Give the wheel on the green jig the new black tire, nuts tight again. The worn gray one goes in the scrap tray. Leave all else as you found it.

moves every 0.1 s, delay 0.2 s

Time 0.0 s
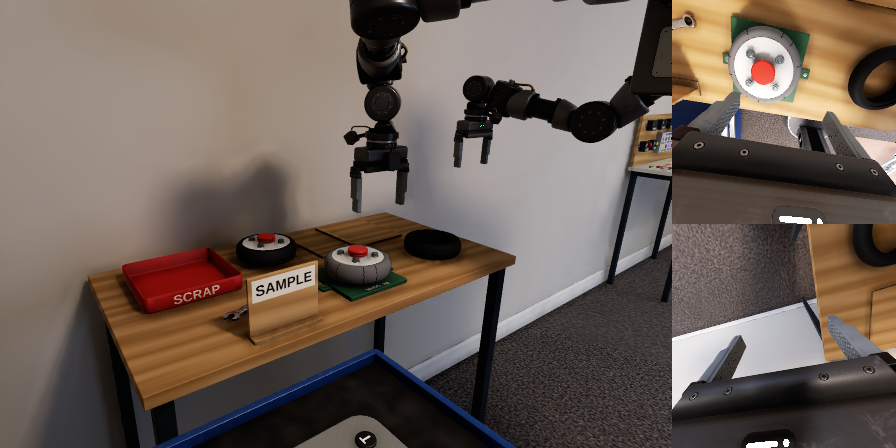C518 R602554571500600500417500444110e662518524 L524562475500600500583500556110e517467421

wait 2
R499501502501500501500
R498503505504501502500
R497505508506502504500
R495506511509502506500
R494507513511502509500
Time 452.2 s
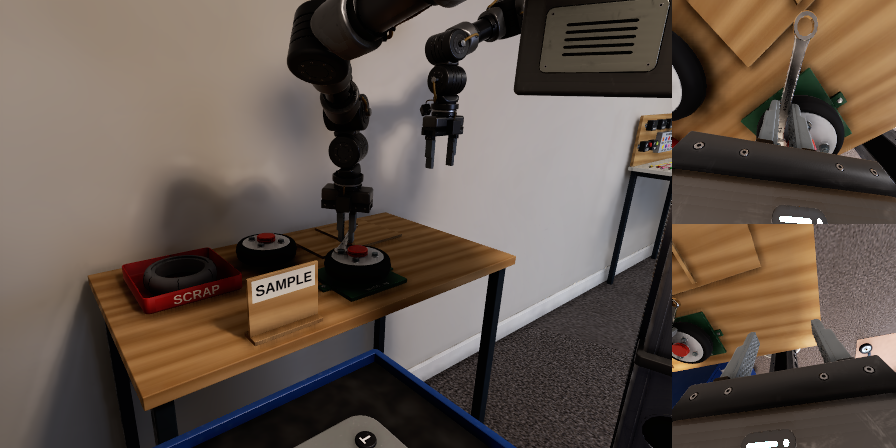C518 R570550535500600500580500559070e617453563 L508586489499600508596503471013e494483434

L508500496500513499500
L504499497500506499500
hold
hold
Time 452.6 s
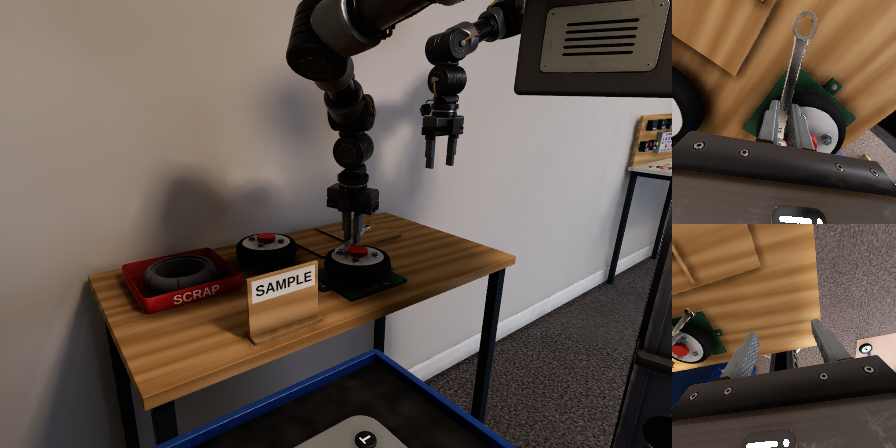C518 R570550535500600500580500559070e617453563 L511586488501600508588503452013e494482435

hold
L499500500499495500500
L497499503499491500500
L497499509500492500500
L499497514500495500500
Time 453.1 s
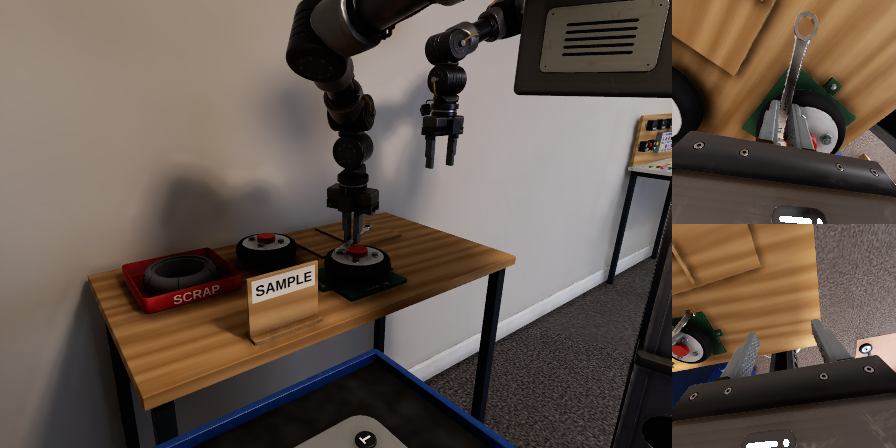C518 R570549535500600500580500559070e617453563 L511587488501600508589503454013e494482435

L498489512500495500500
L495482505500491500500
L487484499500481500500e491491495
L480493495500472500500e491498492
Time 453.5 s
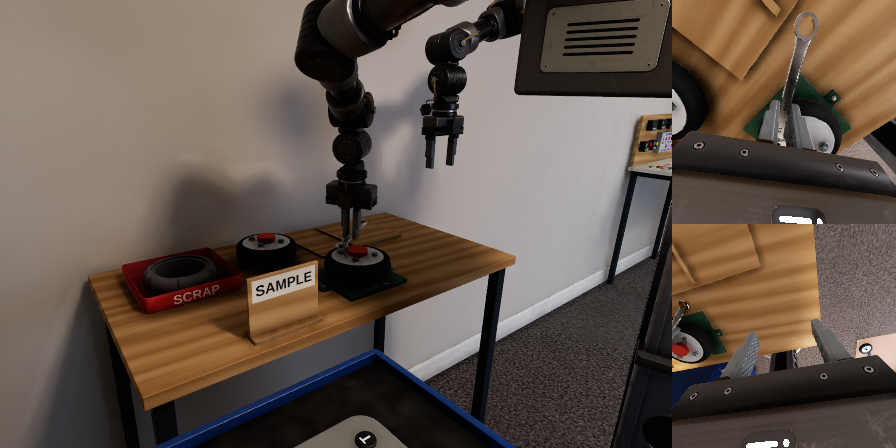C518 R570549535500600500580500559070e617453563 L510584493501600507592502462013e497482437

L474498494500465500500e492503491
L474500494500463500500
L476500495500462500500
L477500495500463500500
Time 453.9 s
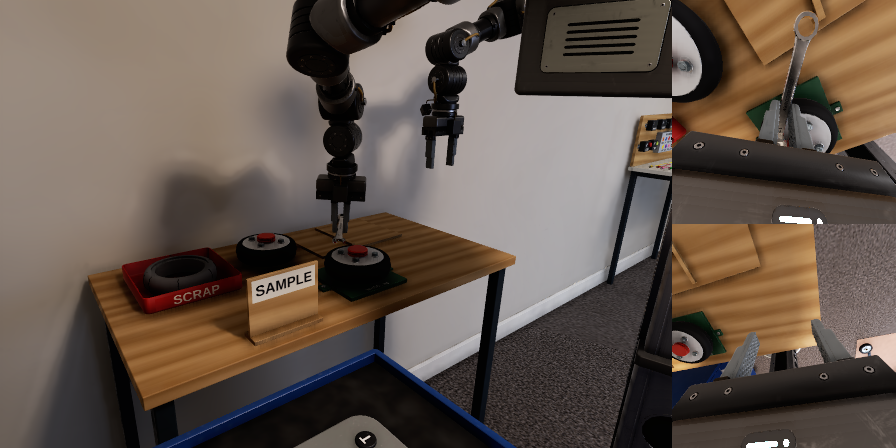C518 R570549535500600500580500559070e617453563 L503581491498600507600502492013e494481435

L479500495500466501500
L481501495500469501500
L488506497500479500500
L493510498500488500500
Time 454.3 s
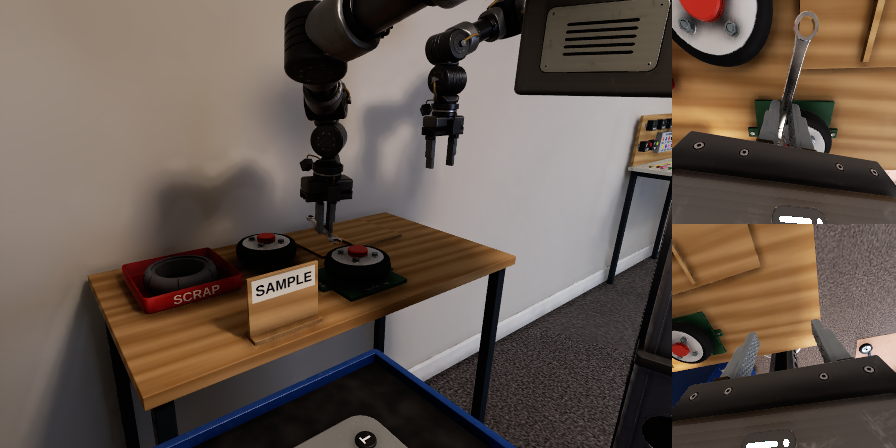C518 R570549535500600500580500559070e617453563 L494581489495600506591502541013e492484432

hold
L500504500
hold
hold
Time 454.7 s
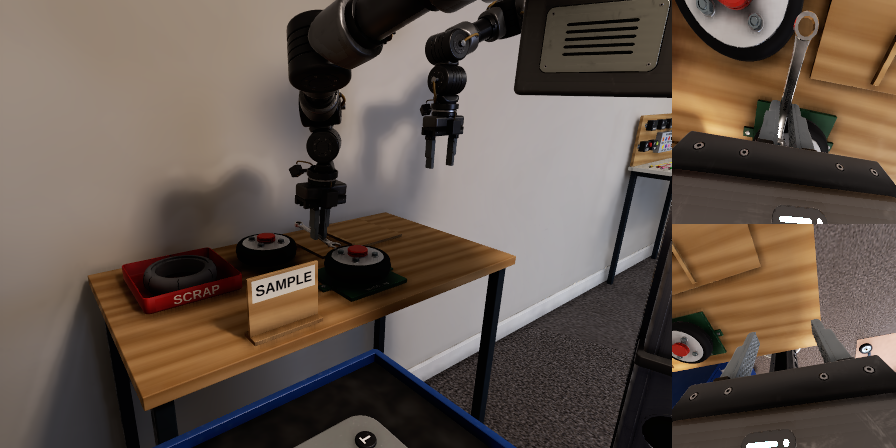C518 R570549535500600500580500559070e617453563 L491584489494600504581503559013e494487432

hold
L501502501500502500500
L502504502500504500500
L503505503500506500500
L503504502501505500500
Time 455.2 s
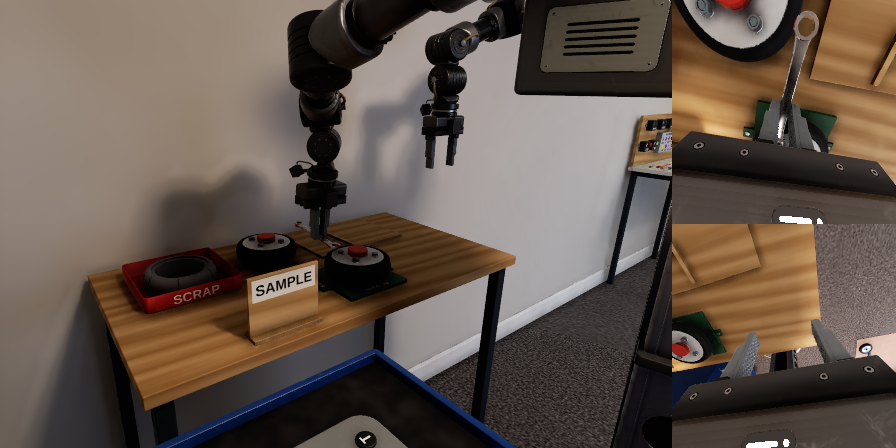C518 R570549535500600500580500559070e617453563 L491584489494600504582503558013e494487432

L505502499501503500500
L507501495
L508500493
L509500492
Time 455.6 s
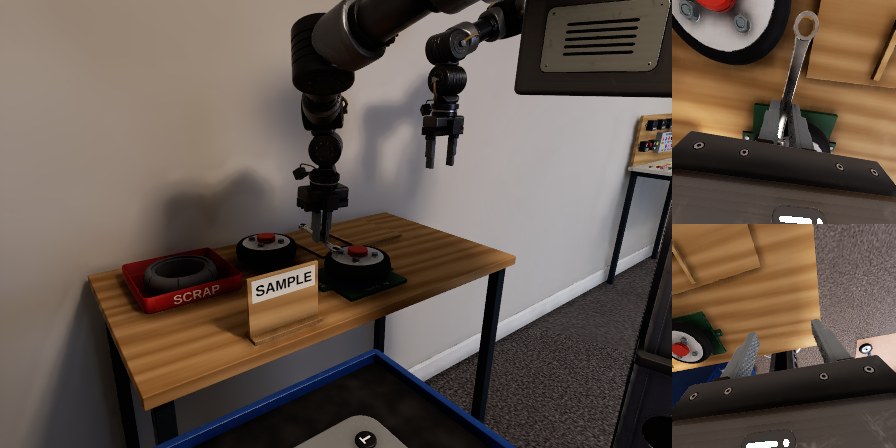C518 R570549535500600500580500559070e617453563 L492586490494600505585502553013e495488432

L509501491
Le500499501
hold
L505499496499500499500
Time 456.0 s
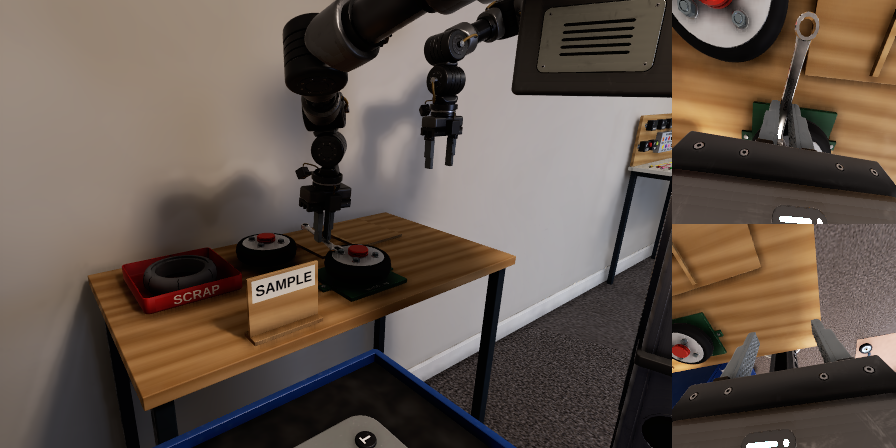C518 R570550536500600500580500559070e617453563 L493586489493600507585503552013e492488430

hold
hold
L508501499498508499500
L512500501499516499500
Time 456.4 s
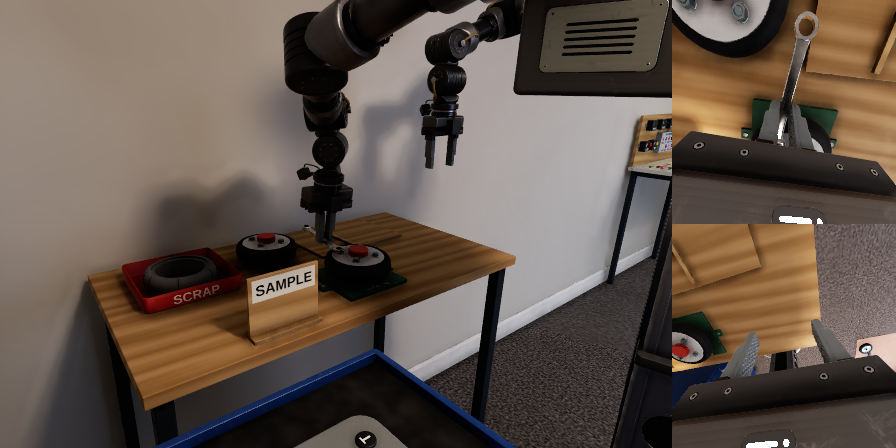C518 R570550535500600500580500559070e617453563 L494586488493600506585503553013e492488430

L516500502499522499500
L517500501499523499500
L517501500499524499500e502493506
L517501499499524499500e502493506
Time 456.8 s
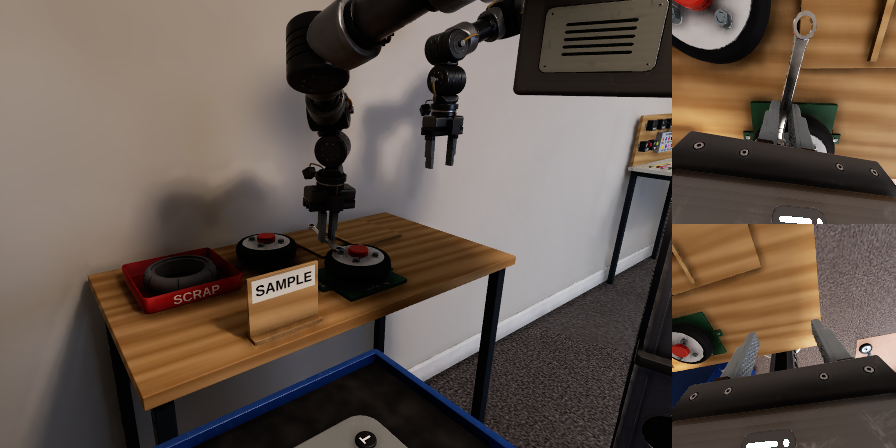C518 R570550535500600500580500559070e617453563 L496586489494600507592503539013e493487431

L517500498499524498500
L517500497498524499500
L517500496498524499500
L516500494498524499500
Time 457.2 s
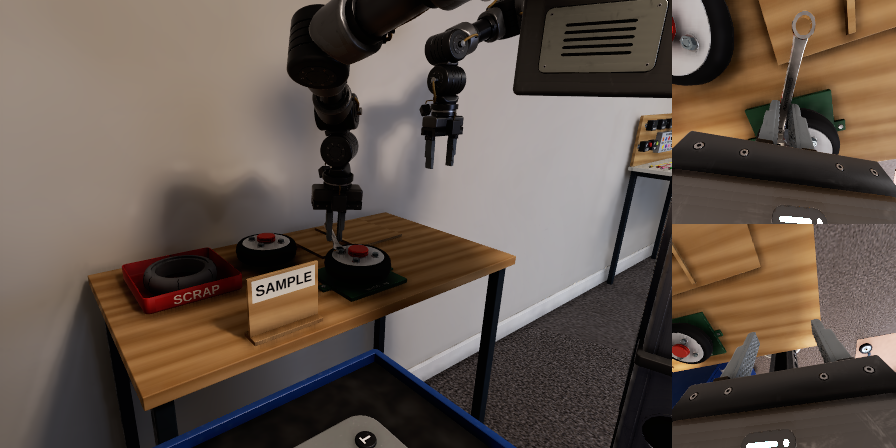C518 R570550535500600500580500559070e617453563 L501586491495600509599504511013e494485433

L516500493498523498500
L515500492498523499500
L515500491498524499500
L514500490498523499500
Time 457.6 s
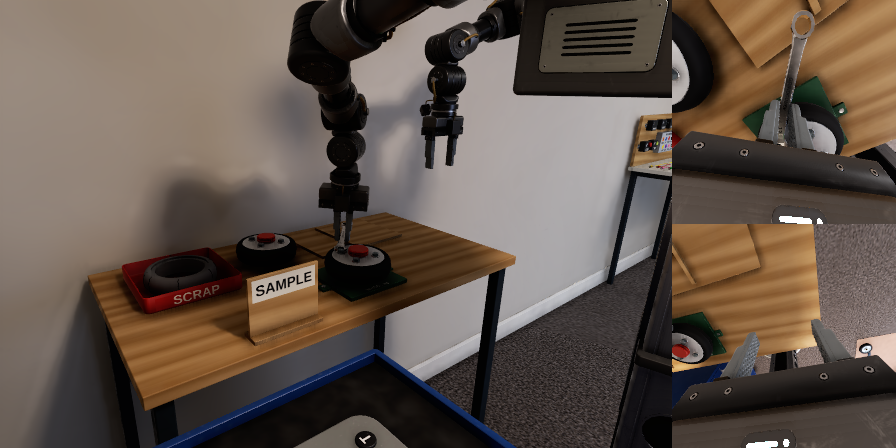C518 R570550535500600500580500559070e617453563 L505586491497600509599504486013e494483434

L510500491498516499500
L505500492498509499500
hold
hold
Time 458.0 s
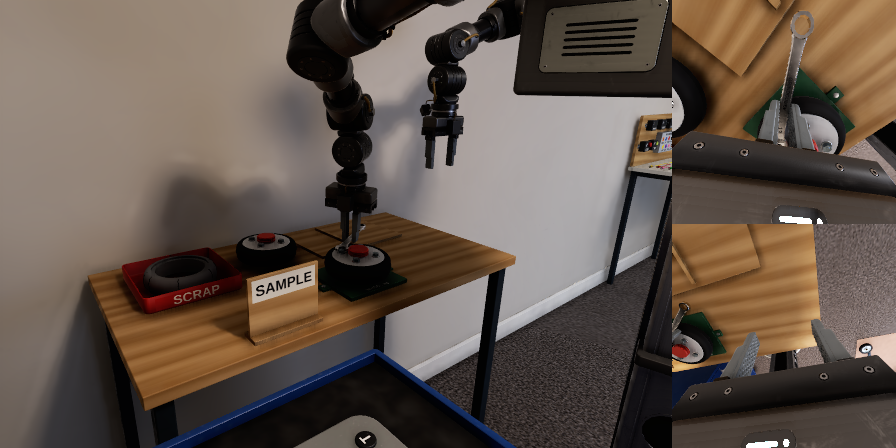C518 R570550535500600500580500559070e617453563 L510586490500600510591504459013e494482435

L498501494498496500500
L495501496498490500500
L494501502498489500500
L496498510499493500500
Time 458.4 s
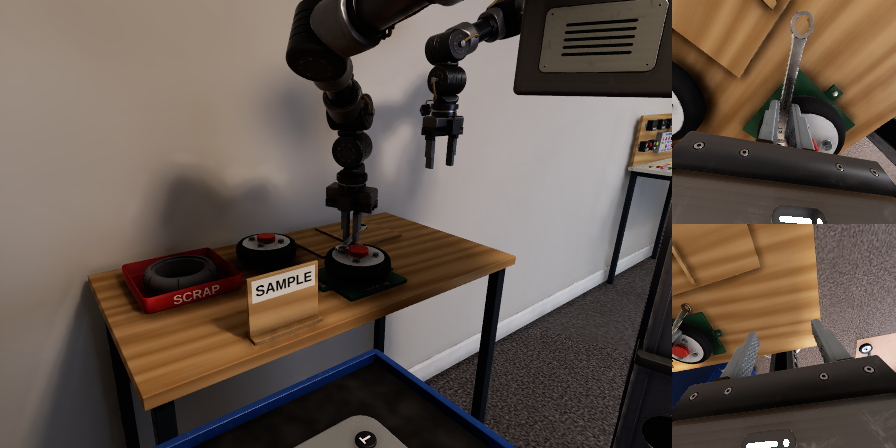C518 R570550535500600500580500559070e617453563 L510586490501600510591503458013e494482435

L498490512500496500500
L497483508500495500500e499486504
L489484501500485500500
L481491495500473500500
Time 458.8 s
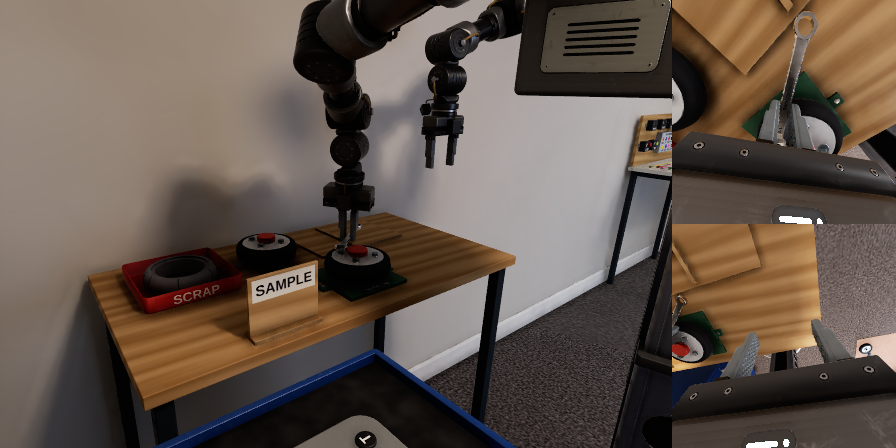C518 R570549535500600500580500560070e616453563 L508585492500600508595502469013e497483437

L475497491500464500500
L474498491500462500500
L474500492500461500500
L477501493500462500500
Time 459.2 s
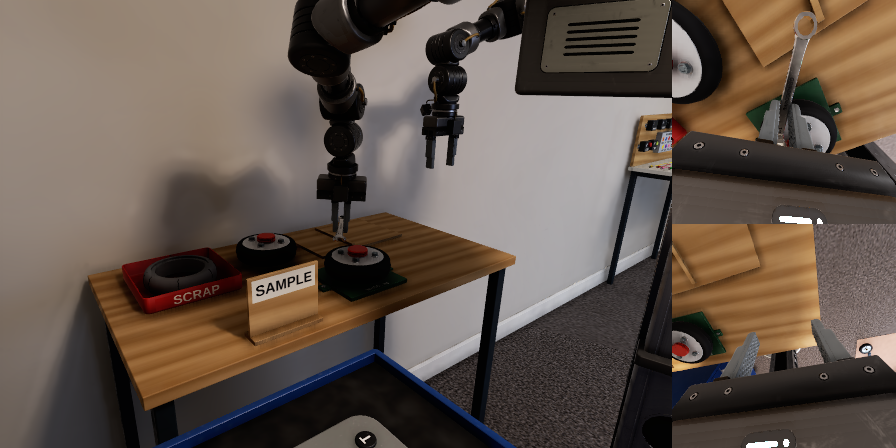C518 R570549535500600500580500559070e617453563 L502581491498600507600502499013e494481435

L479501493500464500500
L481501493500468500500e498505497
L487505495500477500500e501504499
L492509497500487501500
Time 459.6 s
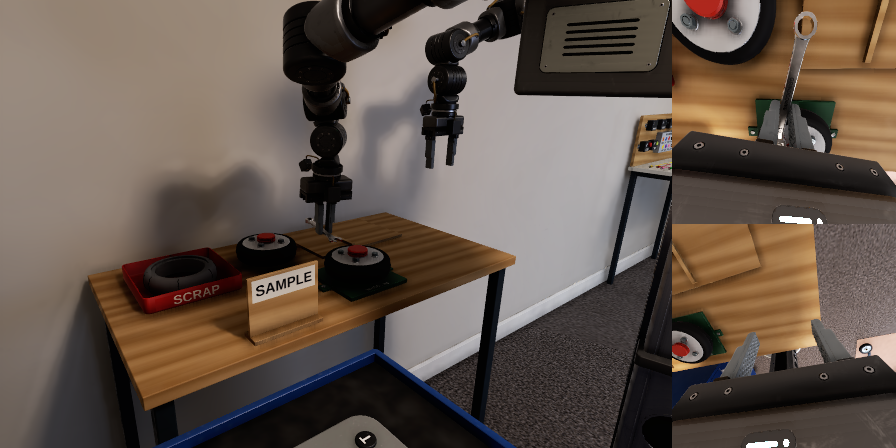C518 R570549535500600500580500559070e617453563 L494581489495600505590502543013e492484431

L498509499500494501500
hold
L500500500
hold
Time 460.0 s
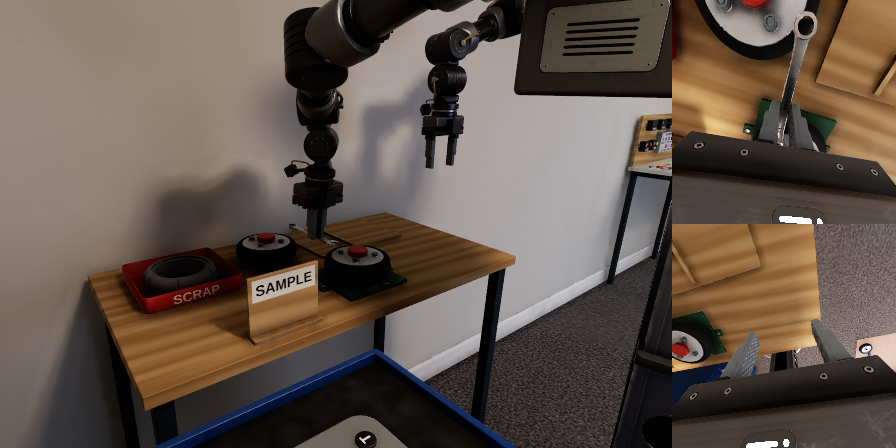C518 R570549535500600500580500559070e617453563 L489584487493600504575503566013e493486431

hold
hold
L501504500
L502508500501499499500
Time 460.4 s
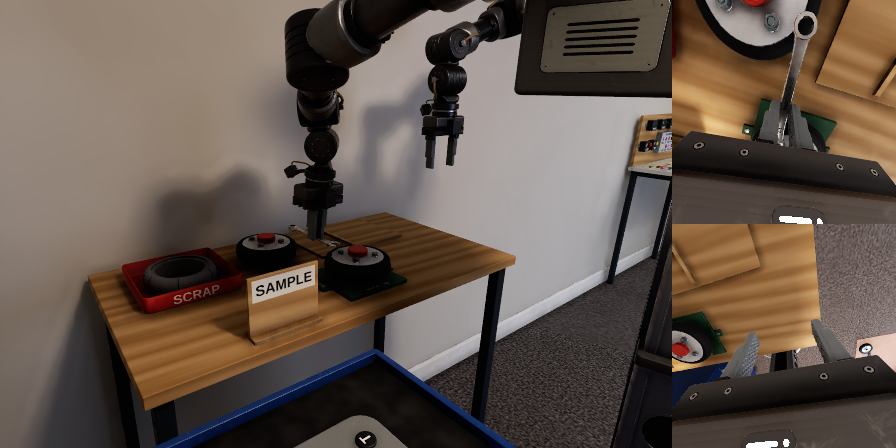C518 R570549535500600500580500559070e617453563 L489584487493600504574503567013e493487431

L505507498
L506502496
L509500494
L510500493
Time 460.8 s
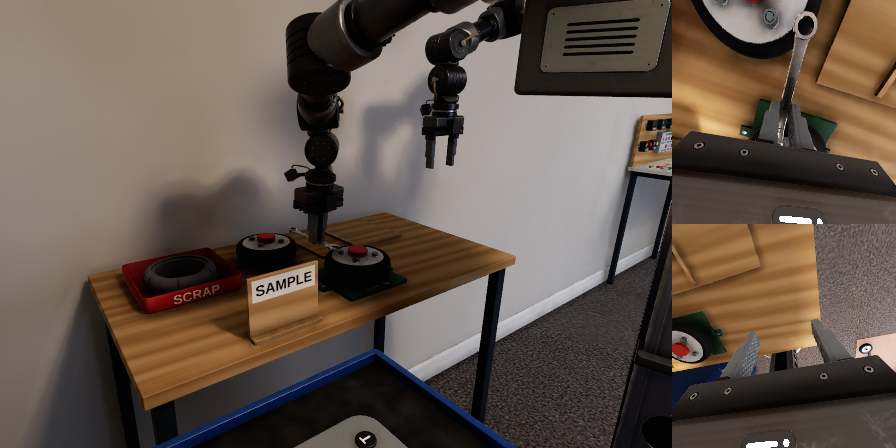C518 R570550535500600500580500559070e617453563 L490586487494600504574502567013e493488431

hold
hold
hold
hold
